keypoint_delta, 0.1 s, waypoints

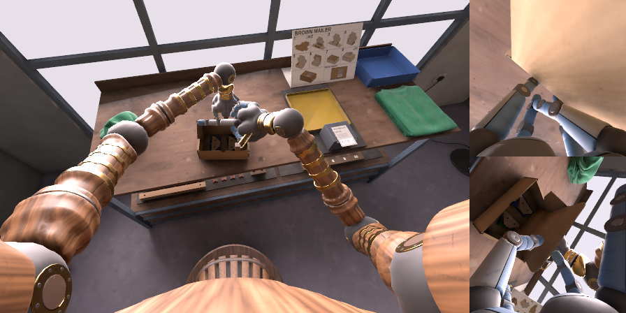R -3 613 528, -53 63 56, 0 -67 74, 32, tips 0 -26 179, 145 -1 159, 0 26 179, -146 0 157. L -38 781 663, 0 100 0, 0 0 -100, 0, tips 0 -28 160, 32 -5 190, -1 -36 190, -32 -4 190. Base. Head -2 59. Camera 862, 0 86 52, 100 0 0

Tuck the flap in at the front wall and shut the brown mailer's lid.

R500500500500503497500497504t500500500i501500499m500499500r500500500 L501501500t500499499i499500500m500502500r500500500 B500500500
